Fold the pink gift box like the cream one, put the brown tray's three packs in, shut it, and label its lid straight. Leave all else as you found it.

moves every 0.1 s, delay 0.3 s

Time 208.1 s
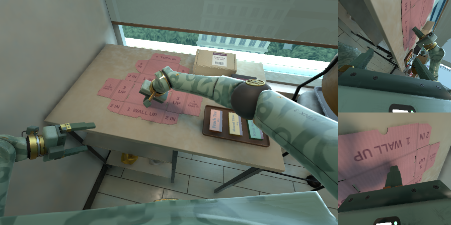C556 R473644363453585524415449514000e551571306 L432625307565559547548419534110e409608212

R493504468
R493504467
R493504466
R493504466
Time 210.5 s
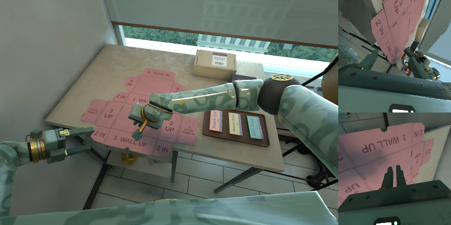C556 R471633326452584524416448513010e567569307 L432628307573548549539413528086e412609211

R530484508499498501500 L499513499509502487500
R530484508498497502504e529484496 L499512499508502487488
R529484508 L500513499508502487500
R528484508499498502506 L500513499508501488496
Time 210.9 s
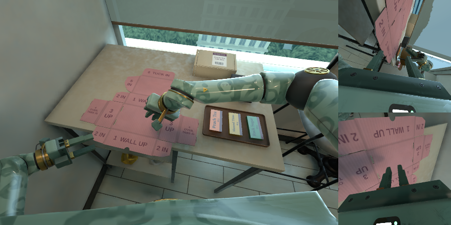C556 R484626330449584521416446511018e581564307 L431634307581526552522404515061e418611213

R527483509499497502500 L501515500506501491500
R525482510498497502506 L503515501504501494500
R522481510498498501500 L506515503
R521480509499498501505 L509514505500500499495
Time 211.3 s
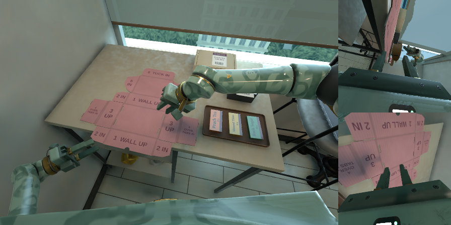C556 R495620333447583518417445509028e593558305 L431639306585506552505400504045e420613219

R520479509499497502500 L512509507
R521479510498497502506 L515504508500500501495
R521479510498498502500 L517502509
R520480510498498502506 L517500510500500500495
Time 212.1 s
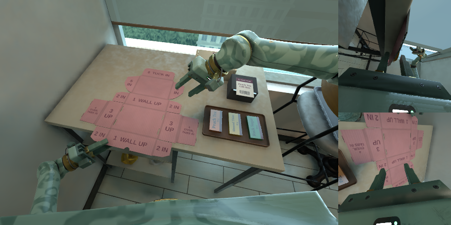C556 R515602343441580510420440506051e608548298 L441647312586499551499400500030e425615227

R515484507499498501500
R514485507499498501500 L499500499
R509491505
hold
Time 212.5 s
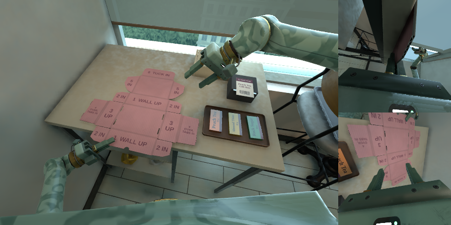C556 R523594346438578507422438504060e612546295 L445647314586500551499400500003e428615228

hold
hold
hold
L499486498e503501493
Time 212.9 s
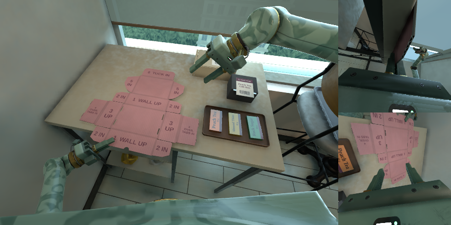C556 R526591348438578505422437503060e613544294 L445647314586500551499400500003e427615228

R500500499499500502500 L499473496
R497503498499499506500 L498467491502500500500
R494507498499497512500 L497467485503500499500
R490511497498494518500 L497467480503499498500
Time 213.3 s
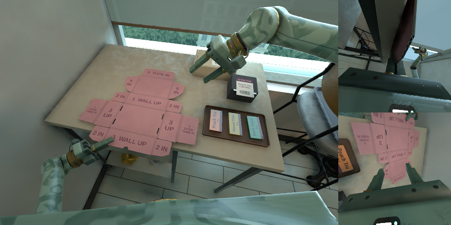C556 R526591348437578505422437503060e613544294 L445643314586500551500400501003e428615227

R488514496498492523500 L497467476504499498500
R488515495498492526500 L496467474e501495471
R488514496498492527500 L495467473504500499500
R489514496498492527500 L495467474505500498500
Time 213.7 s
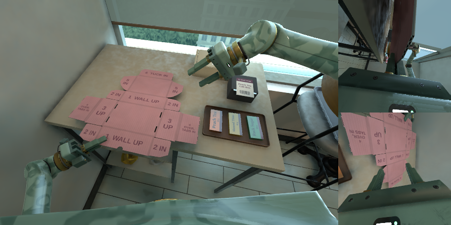C556 R523595347423564499436423501060e614551293 L444629307585499552500400499003e427615216

R489514496498493527500 L495468474504499498500
R490513496498493525500 L496470475504499498500
R492512496498493522500 L497472477e501491479
R495507498499496515500 L497481485503500499500
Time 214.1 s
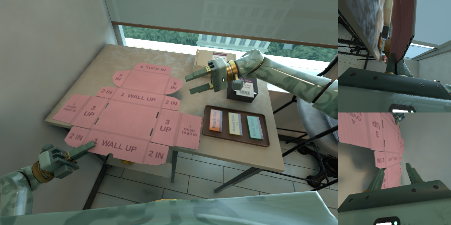C556 R518600345406533488467406499060e608568292 L442617297585496553499400494003e427612204

R497503499500499508500 L498491493
R499501499 L500497497
hold
L500499500
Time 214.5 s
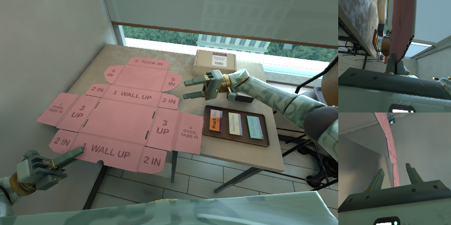C556 R515605344402501479499400500060e597579293 L440606288584493553498400490003e427608194

hold
R498500500500499500490
R488504498499499500500
R477507495497499500491 L500499500501500499500
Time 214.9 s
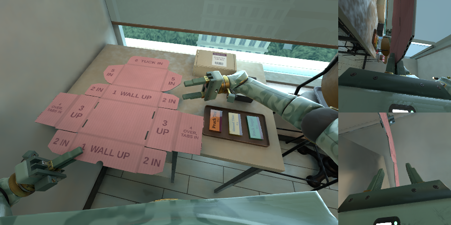C556 R515606344402500479500400500060e596580293 L440606288584493553498401490003e427608194

R471506494
R471502494499500500493
R471500493
R470499493500500500493
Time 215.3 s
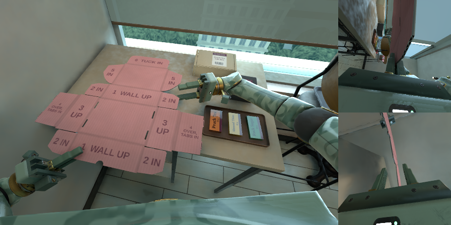C556 R508608342403499478500400503044e592581293 L440605288584492553497401490003e427608194

R470499493
R472499493
R483500495
R494500498
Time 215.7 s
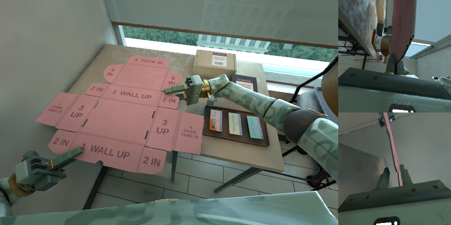C556 R497608340403499478500400503030e587584294 L440605288584492553497401490003e427608194

hold
R501499500500500500485
hold
hold
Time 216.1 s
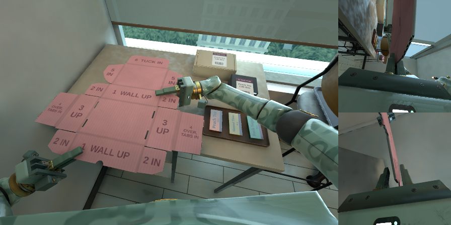C556 R489608338403499478500400503030e583585294 L440605288584492553497401490003e427608194

hold
R500500500500500500485
hold
hold
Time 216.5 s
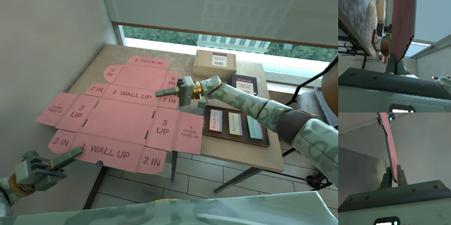C556 R489608338403499478500400503015e583585294 L440605288584492553497401490003e427608194

hold
R502500504508501499500 L502504505491501501500
R504501508516501497500 L504509511481501503500
R504501510519501496500 L505510513477501504500
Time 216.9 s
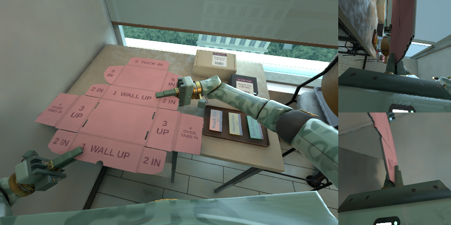C556 R489608338403499478500400503003e583585294 L440606288584493553498401490003e427608194

R503501509520500496500 L505511514476501504500e476497509
R503502509521500496500 L506514515476501505500e474498515
R502503508522500496500 L506516517476501505500e470497521
R500503508523500496500 L505517519476501505500e468496527
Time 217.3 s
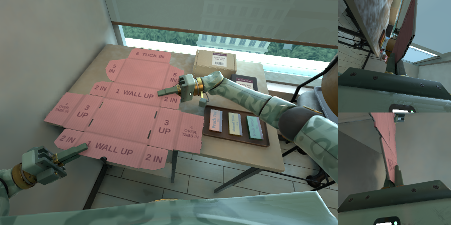C556 R491608342403508479495402482003e584583296 L442609292584511552503401516003e421607195

R499504507523500496500 L506518520476501505500e468495532
R499505505523500496500 L507518521475501504500e470495538
R499504503523500496500 L507517521476501504500e473494542
R498503502522500496500 L507517521476501504500e477493545
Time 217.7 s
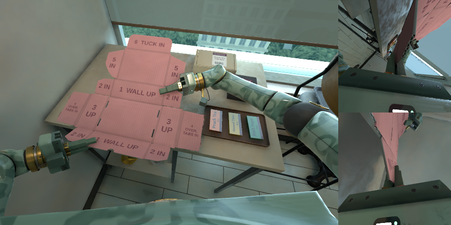C556 R493610346404521484489412453003e586580297 L443616300583535544510413549003e409605203

R498503500520500496500e508496499 L507515520476500504500e481492547
R497503498518499497500 L507513520477500504500e486490548
R498502497517499497500 L507511519477500504500e491490549
R498502496515499497500 L506509517477500503500e495490549
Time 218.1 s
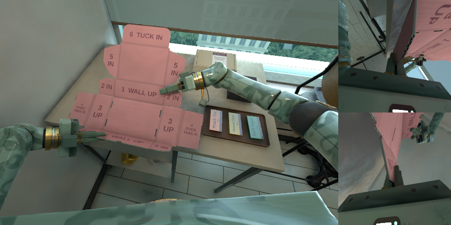C556 R493612348405532492483432428003e589579296 L445624308579555527517437576003e397602219

R497502496512499497500 L506507516477500503500e500489548
R497501496510500497500 L506505515477500504500e504488547
R498500496508500498500 L506503514477500504500e507487546
R498501495507499498500 L506502513477501504500e511486545
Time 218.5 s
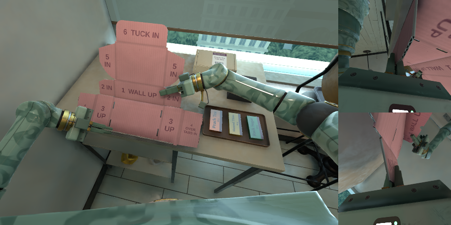C556 R493612347407536499481449416003e593578295 L447629315575566508521465591003e392598240

R498503498507499498500 L505501512481501504500e513487539
R500517506507499498500 L503502506496500500500e507499511
R501532513507499497500 L502504498513500496500
R501539513 L501505494521500494500
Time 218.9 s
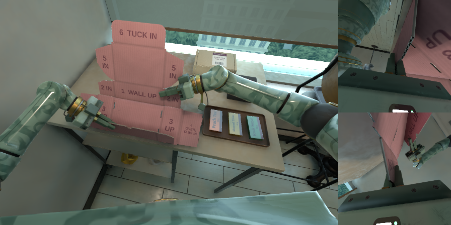C556 R493613346408538505479462410003e595578294 L448632322569570482522504597003e395592259

R501539512 L500504494523500494500
R501539510501501499500 L501504494523500494500
R500537507 L500504494522500494500
R499523502 L500502496514500496500
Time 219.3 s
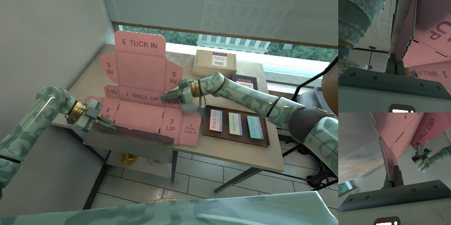C556 R494625352408540506480468407003e590582294 L449634321572569493522487597003e396595256

R499509500 L501500498506500498500
L502499500
hold
L501499500500500500523
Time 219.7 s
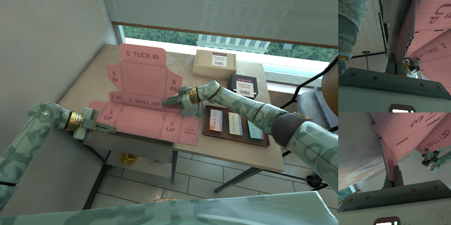C556 R494636354409540507480469407003e581587294 L448636319575565510520463591003e396600243

hold
hold
hold
L499500500500500501500
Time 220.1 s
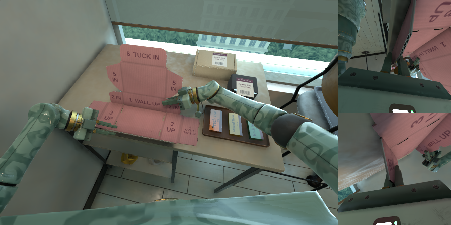C556 R494637354409540507479469407003e581587293 L448636319575565510520462591026e396600242

L491502503502496510500e498500497
L481504506504492519500e495498494
L477505507505490523500
L476504507505489524500
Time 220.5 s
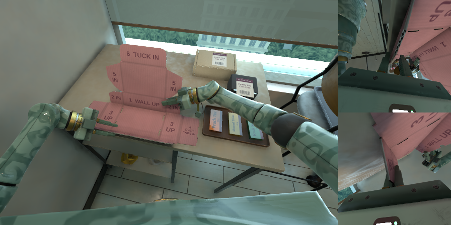C556 R494637354409540507479469407003e581587293 L448636320575565510520463591026e396600242

L476504507505489525500
L475503507505490525500
L474502507505490524500e502502501
L476502507505490523487
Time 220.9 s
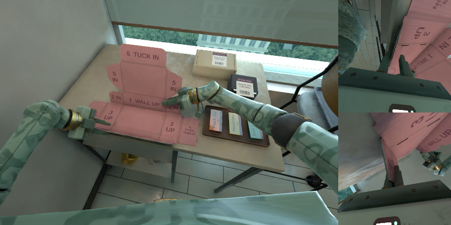C556 R494637354409540507479469407003e581588293 L438638323545586525519463591026e394599240

L486501504503494515500
hold
L499500500
L499500500500500500487
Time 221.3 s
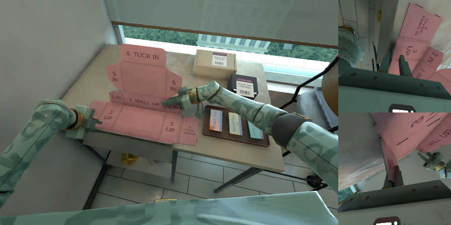C556 R494637354409540507479469407003e581587293 L428639326510593536519463591013e394599240

hold
hold
hold
L503497505502514506500
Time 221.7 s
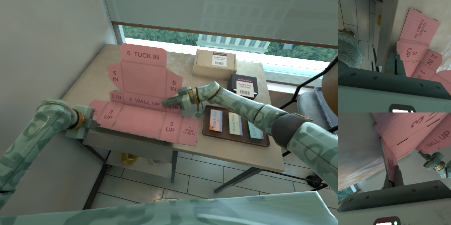C556 R494637354409540508479469407003e581588293 L427639326508593536519463591003e394599241

L506494511503529511500
L508494513504535513500
L510494512504535513500
L512494510504535514500
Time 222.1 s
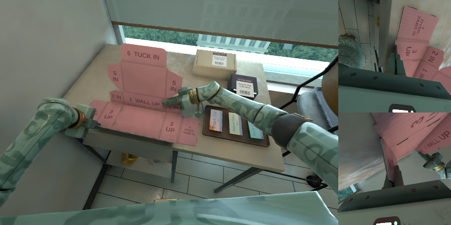C556 R494637354409540508479469407003e581588293 L428638327508593536534464587002e394598242

L514494509505536514500
L515495508505536513500
L516496506504535513500
L517496504504535513500
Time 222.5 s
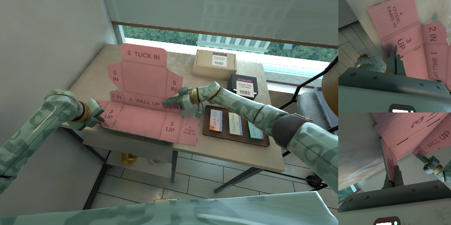C556 R495637354408539508479469407003e581588293 L432636332508593535579473555002e392595249

L517497503504535513500
L518498501505536513500
L518498498505536513500
L517499496504535513500
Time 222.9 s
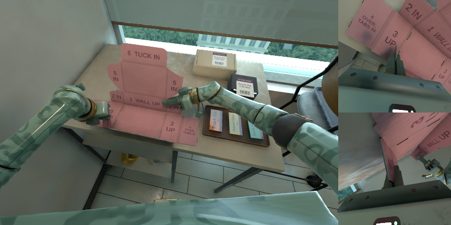C556 R495637354408540508479469407003e581588293 L437635334507593535599490506002e393593255

L517500495504535512500
L516501493504536512500
L515501491504536513500
L514502490504536512500
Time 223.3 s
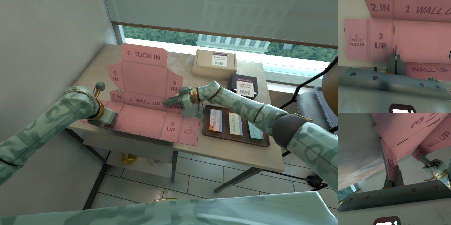C556 R495637354409540508479469407003e581588293 L443635333507593535589510455002e393591258

L511502490504531510500
L505499498502506501500
L498496507499479490500
L494495511498466485500
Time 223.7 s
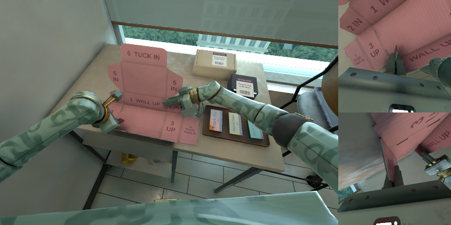C556 R495637354409540508479469407003e581587293 L448636329507593536551527419002e392589260

L491496511497463484500
L490496510497463484500
L489497508498463485500e504507493
L488498506498465486500
